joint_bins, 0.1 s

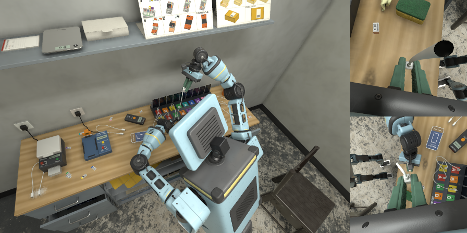R joints 161 28 -90 57 -45 110 137, 503 -173 1326, -1 42 -91, 100 0 -1, 10. L joints 113 8 -87 81 107 -64 -46, 478 -130 922, -20 -54 -82, -92 39 -4, 13. Torso joints 386. Base. Camera 27 444 2036, 41 -47 -78, -70 -71 6

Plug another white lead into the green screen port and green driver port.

128 128 128 128 128 128 127 1 128 127 128 127 128 128 128 1 128 129 127 127
